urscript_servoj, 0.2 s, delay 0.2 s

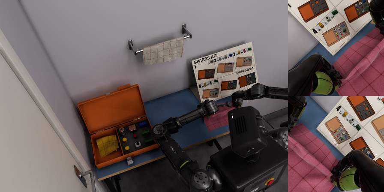R joints 121 83 -112 135 71 -69 54, 395 -292 39, 0 2 -100, 100 5 0, 0, tips 15 40 124, 21 52 126, 4 51 125, -13 47 122, -27 49 109. L joints 88 7 -80 106 54 -90 77, 427 -105 38, 0 -4 -100, -95 33 -1, 0, tips 15 -38 125, 22 -50 126, 4 -49 125, -12 -47 122, -28 -49 109. Torso joints 229. Base. Camera -305 486 1152, 69 -21 -69, -42 -89 -15
servoj([2.1126, 1.4406, -1.9484, 2.3503, 1.2395, -1.2087, 0.9357]) # right
rq_move(255) # right
set_thumb([0.015, 0.040, 0.124]) # right
set_index([0.021, 0.052, 0.126]) # right
set_middle([0.004, 0.051, 0.125]) # right
set_ring([-0.013, 0.047, 0.122]) # right
set_little([-0.027, 0.049, 0.109]) # right
servoj([1.5335, 0.1304, -1.3900, 1.8560, 0.9480, -1.5716, 1.3459]) # left
rq_move(255) # left
set_thumb([0.015, -0.038, 0.125]) # left
set_index([0.022, -0.050, 0.126]) # left
set_middle([0.004, -0.049, 0.125]) # left
set_ring([-0.012, -0.047, 0.122]) # left
set_little([-0.028, -0.049, 0.109]) # left
set_torso([0.229])
set_base([0.000, 0.000, 0.0000])

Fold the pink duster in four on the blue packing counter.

servoj([2.2269, 1.3862, -1.9497, 2.3154, 1.3457, -1.2652, 0.9286]) # right
set_thumb([0.016, 0.054, 0.119]) # right
set_index([0.020, 0.042, 0.122]) # right
set_middle([0.004, 0.048, 0.123]) # right
servoj([1.5984, 0.1434, -1.3414, 1.8389, 1.0267, -1.5929, 1.3117]) # left
set_thumb([0.017, -0.055, 0.119]) # left
set_index([0.020, -0.040, 0.121]) # left
set_middle([0.004, -0.045, 0.123]) # left
set_little([-0.028, -0.050, 0.109]) # left
set_base([0.000, 0.000, -0.0001])
